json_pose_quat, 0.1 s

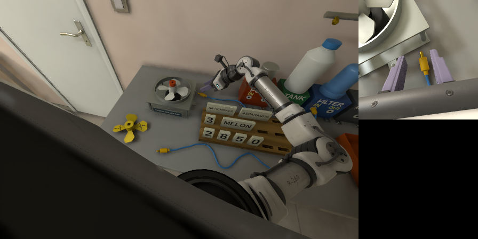R 787 160 73, 4 67 -74, 100 -7 -1, 40. Base. Camera 235 32 558, 52 26 -81, 44 -90 0
{"arm": {"position": [0.787, 0.160, 0.073], "rotation": [0.248, -0.682, -0.636, -0.261], "gripper": 0.040}, "base": [0.000, 0.000, 0.000]}

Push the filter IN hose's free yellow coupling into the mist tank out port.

{"arm": {"position": [0.787, 0.159, 0.069], "rotation": [0.249, -0.681, -0.638, -0.260]}}
